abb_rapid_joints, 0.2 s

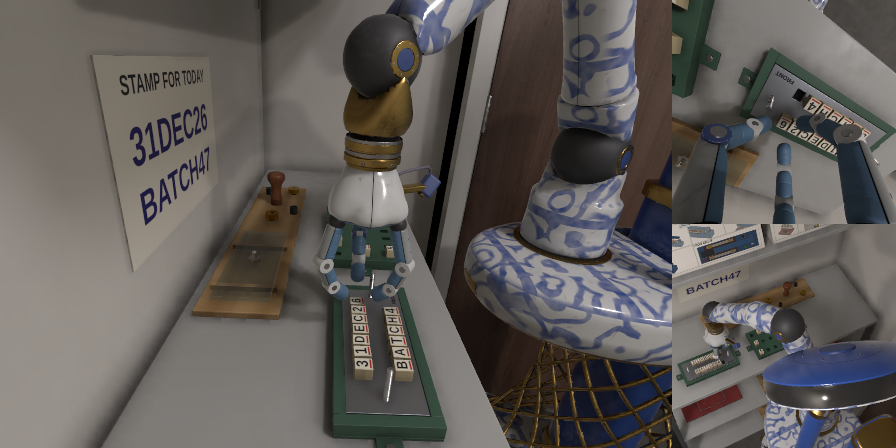R joints -32 24 -3 104 1 51 -61, 448 225 59, 1 0 -100, -1 100 0, 33, tips 0 -25 146, 21 12 146, -21 12 146. Torso joints 479. Base. Camera 492 611 307, -3 -91 -40, -100 0 5
MoveAbsJ [-32.4,24.0,-2.7,104.2,1.2,51.5,-61.2], vmax, fine, tool0;
g_MoveTo 33.0;
Set_thumb [0.0,-24.6,146.3];
Set_index [21.3,12.3,146.3];
Set_middle [-21.0,12.2,146.3];
Set_torso [478.9];
Set_base [0.0,0.0,0.0];

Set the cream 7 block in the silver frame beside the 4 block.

MoveAbsJ [-28.9,19.6,-3.2,107.2,1.2,52.9,-65.2], vmax, fine, tool0;
g_MoveTo 24.6;
Set_thumb [0.0,-20.5,146.2];
Set_index [17.3,10.3,146.3];
Set_middle [-17.0,10.2,146.3];
Set_base [0.1,-0.1,0.0];
